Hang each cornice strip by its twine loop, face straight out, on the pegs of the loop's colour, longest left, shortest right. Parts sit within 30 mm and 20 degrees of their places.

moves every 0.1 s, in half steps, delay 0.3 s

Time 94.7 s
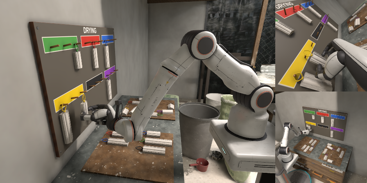C519 R432592440400500510510509599025t523534655i524597656m509564589r486561580l469560572e555514413

R477494508500500502500
R469498509
R467498508
R467502508
R471508507
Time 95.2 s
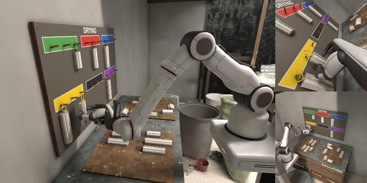C519 R428592441400499510510508599025t523534655i524597656m509564589r486561580l469560572e553516414

R479518507
R491520504
R499512502
hold
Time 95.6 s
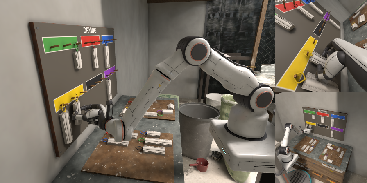C519 R421593443401499510510508599025t523534655i524597656m509564589r486561580l469560572e550521414

R502498501
hold
hold
hold
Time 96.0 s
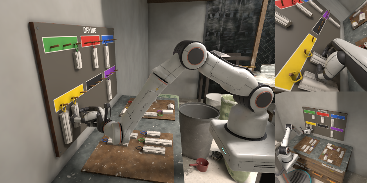C519 R420596443400499510510508599026t523534655i524597656m509564589r486561580l469560572e549523414

Rt501505499i501495498
Rt499500500i500499500
R504498501t500499500i500501500
Rt500498500i500502500
Rt500498500i500502500
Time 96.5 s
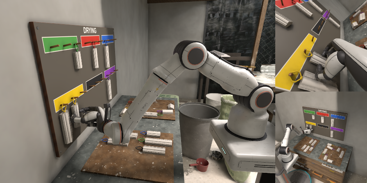C519 R420596443400499510510508599027t523533656i524597656m509564589r486561580l469560572e549523414

Rt499497502i499502501
Ri499502501
Rt500500501m500498507r500499502l501498505
Ri500501501m500499508r500497509l500498504
R504498501t501502499i500501501m500501510r500498506l501497508
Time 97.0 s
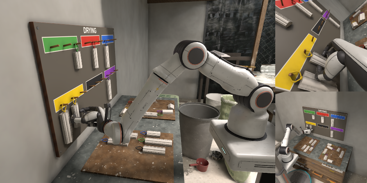C519 R420596443400499510510508599032t522529657i523601657m509564589r486561580l469560572e549523414

Rm500500509l500500505
Rm500499507r500500503l500501504
Rm500499504l501500502
Rr500500503l501500502
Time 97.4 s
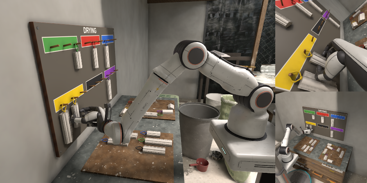C519 R421596443400499510510508599031t523531657i523602658m509563601r486558587l469557580e549522414

Rm500500501r500500503l501499502
Rr500500503
hold
R504498501r500499502l501499501
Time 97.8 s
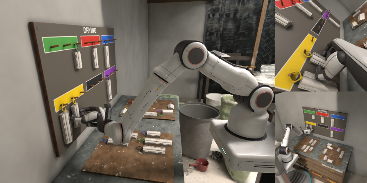C519 R421596443400499510510508599030t523531657i523602658m509562605r486558591l469557583e549522414

hold
hold
hold
R520498499500500498500t499498504i499502504
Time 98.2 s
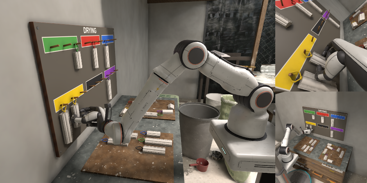C519 R421596443400499510510508599030t523531657i523602658m509562605r486557593l470556584e549522414

R540500497499500494500
R555502499498500484500t499499502
R558506503497500472500
R555510507496500466500
R554514510495502462500t500500501
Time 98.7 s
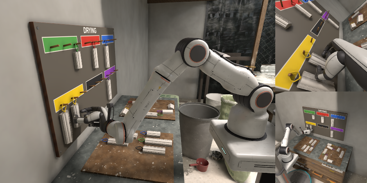C519 R426597442401503510510509599033t522529660i522604662m509562605r486557594l470556584e553517414

R552518512495502460500
R551520515495500460500
R550526519495500460500
R546528522495500460500
